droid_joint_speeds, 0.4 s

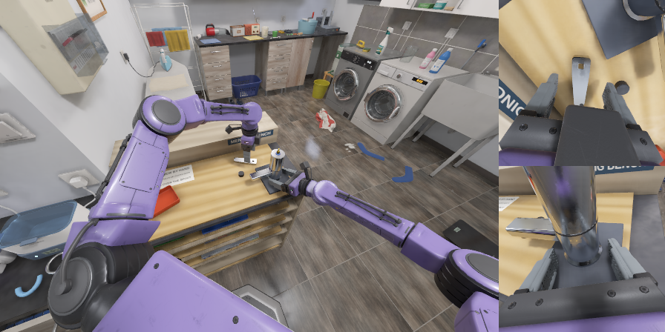R joints 77 21 76 79 -30 -9 112, 581 117 41, 33 86 -39, 94 -35 0, 78. L joints 114 26 36 64 -27 -78 -40, 625 278 72, 0 0 -100, -99 -17 0, 72. Torso joints 756. Base. Head 26 48. Camera 116 34 611, 60 29 -74, 44 -90 0

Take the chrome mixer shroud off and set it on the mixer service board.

[0.00, 0.00, 0.00, -0.01, 0.00, 0.00, 0.00, 0.17, 0.34, -0.12, 0.13, 0.11, 0.22, -0.39, -0.09, 0.23, 0.000, 0.000, 0.000, 0.000, 0.00, 0.00]
